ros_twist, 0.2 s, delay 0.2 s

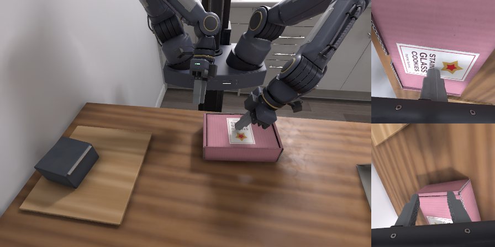R 422 -51 138, 59 -8 -80, -77 23 -59, 45. L 484 79 90, -5 -50 -87, 100 0 -6, 0. Base. Camera 931 -27 563, -68 -10 -72, -9 99 -4

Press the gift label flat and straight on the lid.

right_twist: {linear: {x: -0.008, y: -0.113, z: 0.022}, angular: {x: 0.07, y: 0.48, z: -0.87}}
right_gripper: {position: 0.060}
left_twist: {linear: {x: -0.001, y: 0.000, z: -0.003}, angular: {x: 0.00, y: 0.00, z: 0.00}}
left_gripper: {position: 0.000}
cmd_vel: {linear: {x: 0.000, y: 0.000}, angular: {z: 0.00}}
